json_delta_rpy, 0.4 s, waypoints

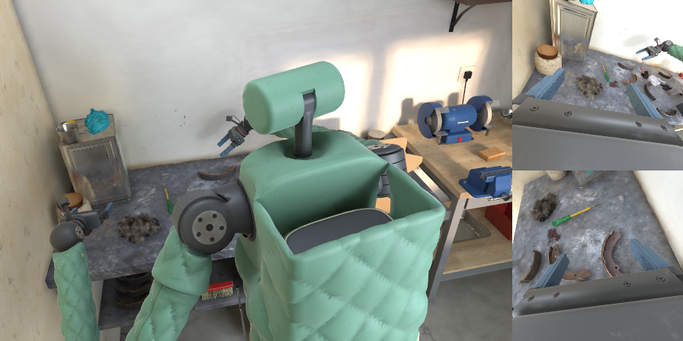R 1016 -66 168, 10 78 -62, 98 -20 -10, 110. L 548 516 349, 90 -33 -30, -31 -95 10, 110. Base. Camera -647 382 1209, 77 -29 -57, -37 -93 -4

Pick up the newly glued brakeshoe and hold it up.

{"right": {"position": {"x": -8.3, "y": -51.0, "z": -26.5}, "rotation": {"roll": -13.5, "pitch": -2.7, "yaw": 11.9}}, "left": {"position": {"x": -0.1, "y": 0.1, "z": 0.0}}, "base": {"forward": 0.0, "left": 0.2, "turn_left": 0.0}}
